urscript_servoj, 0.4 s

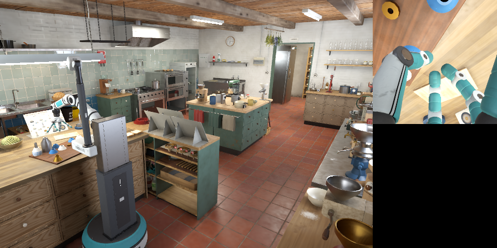R joints -4 52 60 -1 64 16, 769 46 183, 7 -1 -100, 98 -19 7, 19, tips 0 -18 147, 112 -36 129, 10 14 147, -10 14 147, -113 -37 129. Torso joints 795. Base. Camera -1758 1084 975, 59 -75 -30, -78 -62 0
servoj([-0.0705, 0.8992, 1.0550, -0.0210, 1.1137, 0.2719])
rq_move(225)
set_thumb([0.000, -0.018, 0.147])
set_index([0.112, -0.036, 0.129])
set_middle([0.010, 0.014, 0.147])
set_ring([-0.010, 0.014, 0.147])
set_little([-0.113, -0.037, 0.129])
set_torso([0.795])
set_base([0.000, 0.000, 0.0000])

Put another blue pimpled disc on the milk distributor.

servoj([0.0629, 1.0589, 0.8102, 0.0007, 1.2514, 0.1183])
rq_move(224)
set_index([0.113, -0.037, 0.130])
set_middle([0.011, 0.014, 0.147])
set_little([-0.112, -0.036, 0.130])
set_base([0.000, 0.000, -0.0001])
